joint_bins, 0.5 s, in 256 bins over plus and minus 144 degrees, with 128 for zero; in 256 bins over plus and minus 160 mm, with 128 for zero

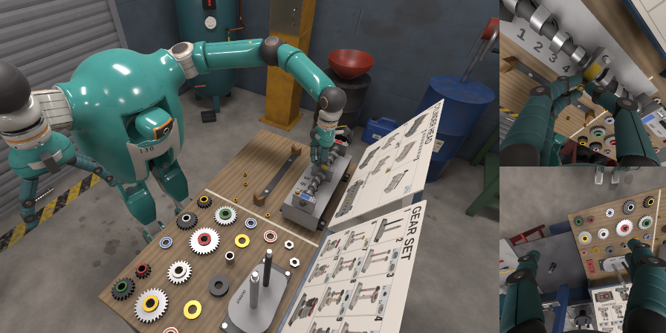R joints 126 85 -84 96 -62 107 131, 418 -320 1205, 0 1 -100, 0 100 1, 126, tips 0 -75 146, 12 74 147, -12 74 147. L joints 102 61 -93 63 -72 82 -20, 591 334 975, -1 -1 -100, 76 -65 0, 2, tips 0 11 145, 12 -8 146, -12 -7 146. Torso joints 470. Base. Camera 901 -341 1629, -49 53 -70, 73 69 1

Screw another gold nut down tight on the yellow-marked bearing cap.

128 128 128 128 128 128 128 255 128 128 128 128 128 128 128 128 128 126 128 131 128 126 129 72 0 128 127 128 128 128 128 128 127 128 129 128 128 128
